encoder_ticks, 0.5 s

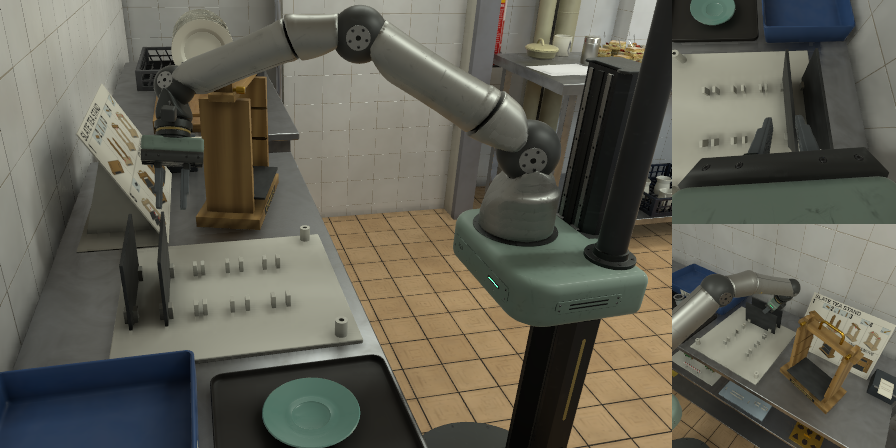R joints 21 53 2 60 32 74 60, 699 -109 179, 12 54 -84, 99 -4 11, 32. Torso joints 584. Base. Camera 671 949 650, -24 -86 -45, -97 25 2
2288,2651,2076,2733,2417,2892,2729,32,584,0,0,2048

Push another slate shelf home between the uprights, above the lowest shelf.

2270,2760,2087,2557,2426,3016,2814,32,584,0,0,2048
